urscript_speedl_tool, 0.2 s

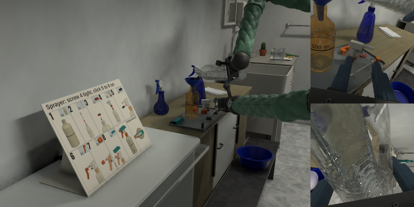R 390 302 1661, -10 44 89, -10 -90 43, 85. L 326 414 1490, -19 17 97, 98 0 19, 32. Base. Camera 535, 0 28 96, 100 0 0

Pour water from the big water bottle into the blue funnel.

speedl(in_tool([0.000, 0.000, 0.000, 0.00, 0.00, 0.00]), a=5) # right
rq_move(81) # right
speedl(in_tool([0.000, 0.000, 0.000, 0.00, 0.00, 0.00]), a=5) # left
rq_move(203) # left
set_base([0.000, 0.000, 0.00])
